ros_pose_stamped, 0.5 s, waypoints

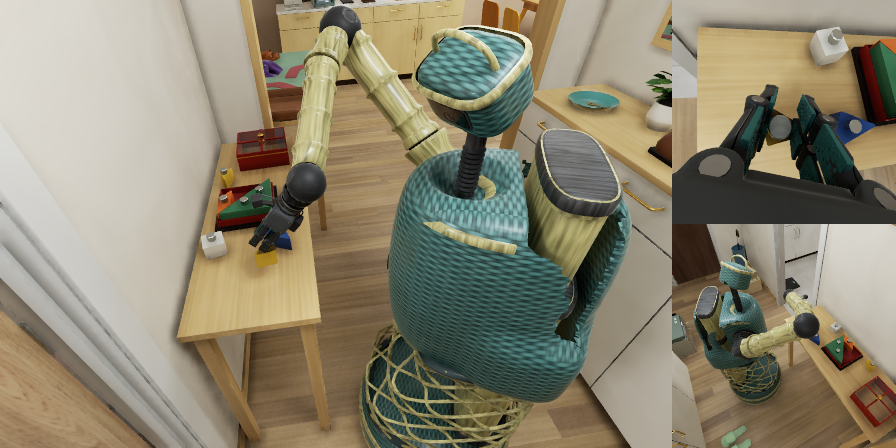R 517 94 159, 59 6 -80, 10 -99 0, 26. Base. Camera 104 673 775, 26 -72 -65, -95 -30 -5
pose: {position: {x: 0.5174, y: 0.0943, z: 0.1587}, orientation: {x: -0.948, y: -0.048, z: -0.314, w: 0.016}}
gripper: {position: 0.0257}
base: {forward: 0.0000, left: 0.0000, turn_left: 0.000}

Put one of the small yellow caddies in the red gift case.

pose: {position: {x: 0.6126, y: -0.0047, z: 0.1963}, orientation: {x: -0.934, y: -0.163, z: -0.312, w: 0.057}}
gripper: {position: 0.0161}
